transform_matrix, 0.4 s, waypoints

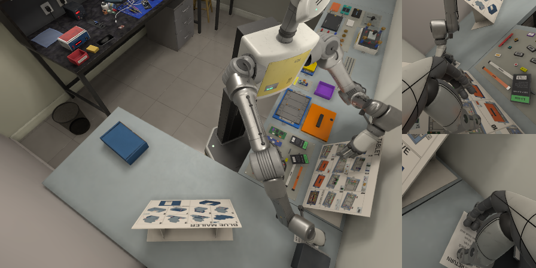R 769 -134 16, -2 3 -100, 69 73 1, 42, tips 14 24 134, 25 81 136, 7 83 135, -11 43 72. L 520 181 203, -2 1 -100, -37 93 1, 38, tips 14 -24 134, 26 -77 136, 7 -77 135, -11 -43 72. Base. Camera 594 -622 1092, -44 20 -87, 41 91 0
right matrix: -0.727 0.687 -0.018 0.769 0.686 0.727 0.029 -0.134 0.034 0.009 -0.999 0.016; gripper: 0.042; thumb: 0.014 0.024 0.134; index: 0.025 0.081 0.136; middle: 0.007 0.083 0.135; ring: -0.011 0.043 0.072
left matrix: -0.928 -0.372 -0.021 0.520 -0.372 0.928 0.006 0.181 0.017 0.014 -1.000 0.203; gripper: 0.038; thumb: 0.014 -0.024 0.134; index: 0.026 -0.077 0.136; middle: 0.007 -0.077 0.135; ring: -0.011 -0.043 0.072
base: 0.000 0.000 0.000

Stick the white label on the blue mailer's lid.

right matrix: -0.727 0.686 -0.026 0.764 0.686 0.727 0.028 -0.134 0.038 0.002 -0.999 0.012; gripper: 0.045; thumb: 0.013 0.019 0.134; index: 0.026 0.082 0.135; middle: 0.008 0.082 0.136; ring: -0.011 0.044 0.071
left matrix: -0.928 -0.372 -0.022 0.520 -0.372 0.928 0.007 0.181 0.017 0.015 -1.000 0.203; thumb: 0.014 -0.023 0.134; index: 0.026 -0.078 0.136
